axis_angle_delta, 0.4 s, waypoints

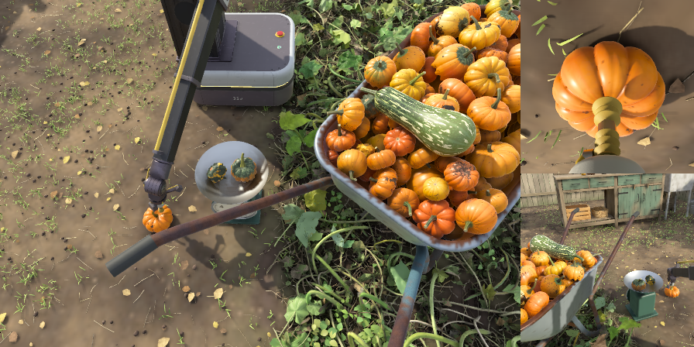R -270 -875 75, -16 -8 -98, 77 -63 -7, 0. Camera 244 -1461 1393, -7 51 -86, 100 6 -4

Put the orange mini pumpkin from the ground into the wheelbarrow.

position: -0.2 -0.2 -2.4; rotation: 0.90 0.42 -0.10 2.5
